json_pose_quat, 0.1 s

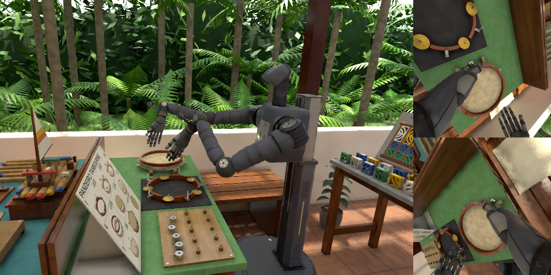R 655 -322 164, -14 95 -29, 51 -18 -84, 30, tips 55 104 74, 27 143 96, 4 153 102, -17 145 97, -39 123 85. L 588 -156 166, 55 -78 -29, -25 -48 84, 29, tips 55 -104 75, 26 -143 97, 4 -153 102, -18 -145 98, -40 -120 89. Base. Camera 652 1300 581, -17 -95 -26, -99 17 4
{"right": {"position": [0.655, -0.322, 0.164], "rotation": [0.587, -0.762, -0.256, -0.102], "gripper": 0.030, "thumb": [0.055, 0.104, 0.074], "index": [0.027, 0.143, 0.096], "middle": [0.004, 0.153, 0.102], "ring": [-0.017, 0.145, 0.097], "little": [-0.039, 0.123, 0.085]}, "left": {"position": [0.588, -0.156, 0.166], "rotation": [0.506, 0.802, 0.045, 0.314], "gripper": 0.029, "thumb": [0.055, -0.104, 0.075], "index": [0.026, -0.143, 0.097], "middle": [0.004, -0.153, 0.102], "ring": [-0.018, -0.145, 0.098], "little": [-0.040, -0.120, 0.089]}, "base": [0.000, 0.000, 0.000]}

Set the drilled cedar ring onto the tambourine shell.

{"right": {"position": [0.655, -0.321, 0.147], "gripper": 0.029, "thumb": [0.055, 0.104, 0.075], "little": [-0.040, 0.122, 0.086]}, "left": {"position": [0.588, -0.155, 0.146], "index": [0.027, -0.143, 0.097], "ring": [-0.018, -0.145, 0.097], "little": [-0.040, -0.123, 0.085]}}
